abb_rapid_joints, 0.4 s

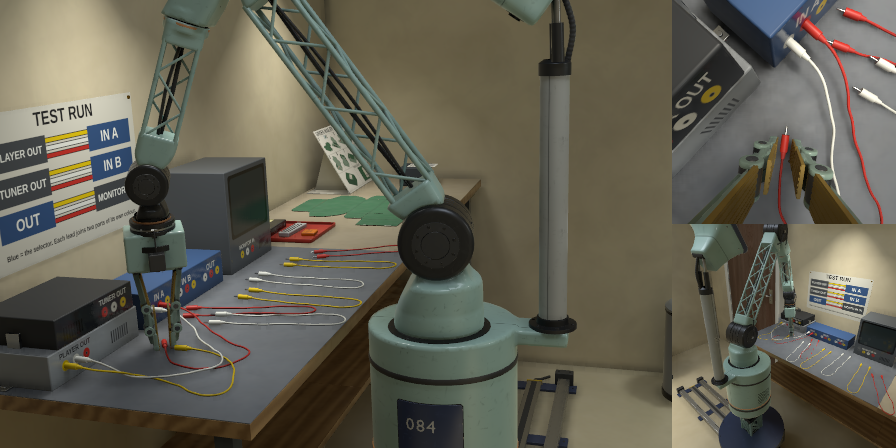R joints 81 29 131 -18 19 83, 88 -571 826, -9 -5 -99, -54 84 0, 21. Torso joints 16. Base. Camera 1545 311 1434, -92 -31 -23, -31 95 -5
MoveAbsJ [80.9,29.3,130.7,-17.6,18.5,82.8], vmax, fine, tool0;
g_MoveTo 20.8;
Set_torso [15.9];
Set_base [0.0,0.0,0.0];

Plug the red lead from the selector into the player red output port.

MoveAbsJ [81.2,29.4,130.6,-17.5,18.6,82.4], vmax, fine, tool0;
g_MoveTo 0.0;
